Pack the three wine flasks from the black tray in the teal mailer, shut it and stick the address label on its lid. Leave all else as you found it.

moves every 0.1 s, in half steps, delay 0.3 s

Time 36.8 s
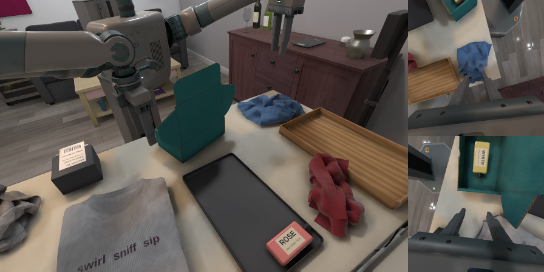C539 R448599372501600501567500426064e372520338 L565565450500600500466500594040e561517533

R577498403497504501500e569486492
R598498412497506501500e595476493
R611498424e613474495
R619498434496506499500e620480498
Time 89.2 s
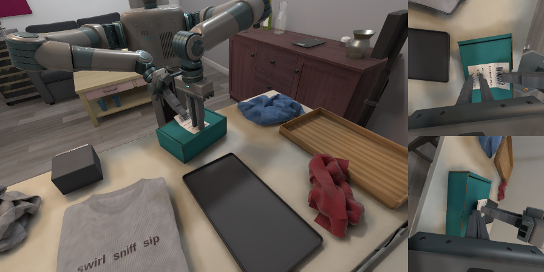C539 R475603409558557442541418460000e362539416 L488607396501600498429502570018e542527461

hold
hold
L501510503499500497500
hold
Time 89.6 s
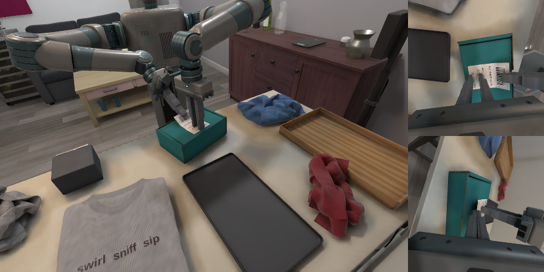C539 R475603409558557442541418460000e362539416 L488607396503600497429504570018e542527462

hold
R498494503500498500522
R498492503
R498490503
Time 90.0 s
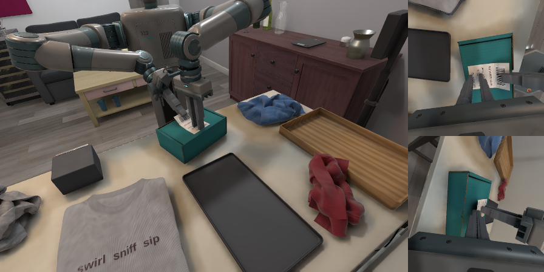C539 R475603409558557442541418460000e362539416 L488607396504600496429505570018e542526461

R499492502
R498494503
R495498507
R489498512
